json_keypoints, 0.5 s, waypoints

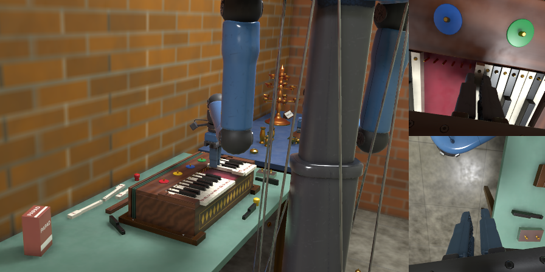R 390 -102 186, 1 0 -100, 24 97 1, 15. L 370 245 138, 0 1 -100, 86 -52 0, 10. Base. Camera -1197 371 677, 96 -5 -27, -4 -100 4
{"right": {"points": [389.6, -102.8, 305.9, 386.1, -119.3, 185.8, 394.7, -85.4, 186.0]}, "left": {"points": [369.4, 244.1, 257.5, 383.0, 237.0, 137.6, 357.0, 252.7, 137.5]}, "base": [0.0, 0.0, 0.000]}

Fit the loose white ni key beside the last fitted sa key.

{"right": {"points": [389.7, -102.6, 306.1, 386.3, -119.0, 186.0, 394.8, -85.2, 186.2]}, "left": {"points": [366.6, 239.9, 253.9, 388.8, 232.4, 134.0, 349.7, 255.3, 133.9]}}
